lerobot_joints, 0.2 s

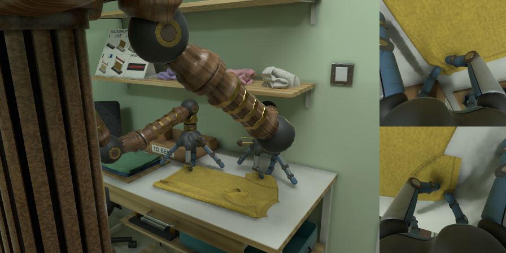R joints 28 48 -69 68 44 -90 43, 771 -178 17, 0 0 -100, 98 -20 0, 23, tips 0 -22 176, 143 0 160, 0 21 176, -142 0 161. L joints -3 20 -9 89 3 -108 37, 668 143 16, 0 0 -100, -91 -42 0, 22, tips 0 22 176, 143 0 160, 0 -20 175, -143 0 160. Torso joints 402. Base. Camera -436 -726 617, 75 59 -28, 61 -79 -4
{"right_j1.pos": 28.5, "right_j2.pos": 48.3, "right_j3.pos": -69.1, "right_j4.pos": 68.2, "right_j5.pos": 44.3, "right_j6.pos": -89.8, "right_j7.pos": 43.2, "right_grip.pos": 12, "right_thumb_x.pos": 0.0, "right_thumb_y.pos": -22.1, "right_thumb_z.pos": 176.2, "right_index_x.pos": 142.7, "right_index_y.pos": 0.0, "right_index_z.pos": 159.8, "right_middle_x.pos": -0.2, "right_middle_y.pos": 20.9, "right_middle_z.pos": 175.6, "right_ring_x.pos": -141.9, "right_ring_y.pos": 0.1, "right_ring_z.pos": 161.4, "left_j1.pos": -2.7, "left_j2.pos": 19.6, "left_j3.pos": -8.9, "left_j4.pos": 88.8, "left_j5.pos": 3.1, "left_j6.pos": -108.2, "left_j7.pos": 37.0, "left_grip.pos": 11, "left_thumb_x.pos": 0.0, "left_thumb_y.pos": 21.7, "left_thumb_z.pos": 175.5, "left_index_x.pos": 142.9, "left_index_y.pos": 0.0, "left_index_z.pos": 160.3, "left_middle_x.pos": 0.1, "left_middle_y.pos": -20.1, "left_middle_z.pos": 174.7, "left_ring_x.pos": -142.7, "left_ring_y.pos": 0.1, "left_ring_z.pos": 160.3, "t1.pos": 401.6, "forward.pos": 0.0, "left.pos": 0.0, "turn_left.pos": 0.0}

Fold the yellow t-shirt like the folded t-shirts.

{"right_j1.pos": 28.4, "right_j2.pos": 48.2, "right_j3.pos": -69.2, "right_j4.pos": 68.1, "right_j5.pos": 44.1, "right_j6.pos": -89.6, "right_j7.pos": 43.2, "right_grip.pos": 5, "right_thumb_x.pos": 0.0, "right_thumb_y.pos": -15.3, "right_thumb_z.pos": 172.9, "right_index_x.pos": 134.7, "right_index_y.pos": 0.0, "right_index_z.pos": 165.8, "right_middle_x.pos": -0.2, "right_middle_y.pos": 11.0, "right_middle_z.pos": 170.7, "right_ring_x.pos": -133.8, "right_ring_y.pos": 0.1, "right_ring_z.pos": 168.2, "left_j1.pos": -2.6, "left_j2.pos": 19.5, "left_j3.pos": -9.0, "left_j4.pos": 88.9, "left_j5.pos": 3.0, "left_j6.pos": -108.0, "left_j7.pos": 37.0, "left_grip.pos": 1, "left_thumb_x.pos": 0.0, "left_thumb_y.pos": 12.2, "left_thumb_z.pos": 171.1, "left_index_x.pos": 135.2, "left_index_y.pos": 0.0, "left_index_z.pos": 166.1, "left_middle_x.pos": 0.0, "left_middle_y.pos": -6.1, "left_middle_z.pos": 167.7, "left_ring_x.pos": -134.4, "left_ring_y.pos": 0.1, "left_ring_z.pos": 166.5, "t1.pos": 401.5, "forward.pos": 0.0, "left.pos": 0.0, "turn_left.pos": 0.0}
